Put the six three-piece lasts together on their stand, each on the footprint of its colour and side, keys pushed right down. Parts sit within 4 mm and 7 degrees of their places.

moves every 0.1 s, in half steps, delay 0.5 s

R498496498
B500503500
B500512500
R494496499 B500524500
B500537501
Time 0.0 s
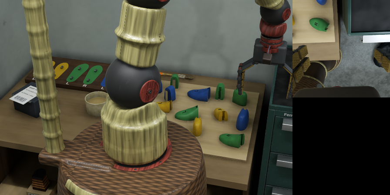C533 R585705569499600500596500472132e533556525

B500548501
B501557501
B501563501
B500567501
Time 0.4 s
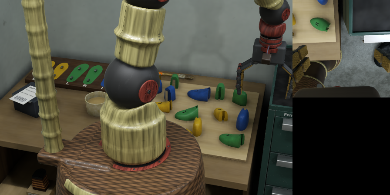C533 R582705570499600500596501472132e528556527

B500568501
B500568502
B500565502
B500559501
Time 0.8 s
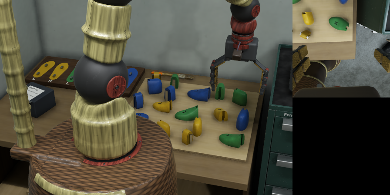C533 R559705577499600500596500472132e506556533

B501550501
B501541501
B500530501
B500517500
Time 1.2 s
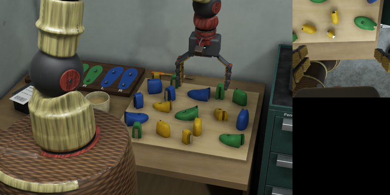C533 R532705585499600500596500473132e480556541

hold
hold
hold
hold
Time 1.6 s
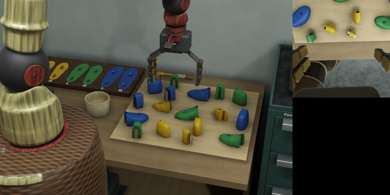C533 R515705591500600499596500473132e463556546

hold
R499484504500500500460
R515474510500498500460
R543470528500494500460
